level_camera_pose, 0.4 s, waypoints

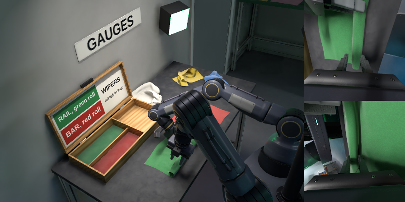R 106 1040 962, 65 62 -44, -51 79 34, 22. L 46 1009 849, -17 98 10, 82 20 -54, 36. Base. Camera 1068, -4 62 79, 100 7 0
R527760491565562456449579534022 L512752462483598510582520446036 B500500500

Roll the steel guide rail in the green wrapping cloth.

R527760491565562456449579534015 L514753461463590524575544450036
